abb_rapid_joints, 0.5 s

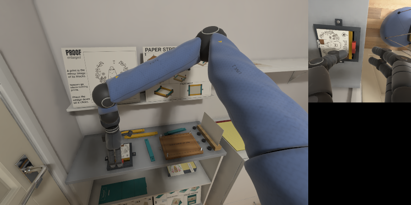R joints 115 17 -112 120 -66 12 16, 603 38 100, 1 1 -100, -100 7 -1, 60, tips 0 -44 176, 15 41 177, -15 36 175. Torso joints 597. Base. Head -16 28. Camera 145 -28 641, 85 -24 -47, -27 -96 0
MoveAbsJ [114.6,16.6,-111.9,119.9,-65.9,12.3,15.6], vmax, fine, tool0;
g_MoveTo 59.8;
Set_thumb [0.0,-44.0,175.9];
Set_index [15.2,41.1,176.9];
Set_middle [-15.2,35.6,175.3];
Set_torso [596.7];
Set_base [0.0,0.0,0.0];
Set_head [-15.5,27.8];

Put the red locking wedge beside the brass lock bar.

MoveAbsJ [116.3,16.9,-109.5,123.4,-66.8,14.1,19.3], vmax, fine, tool0;
g_MoveTo 80.3;
Set_thumb [0.0,-52.3,176.5];
Set_index [15.2,50.6,178.6];
Set_middle [-15.2,49.9,177.8];
Set_base [0.1,0.0,0.0];
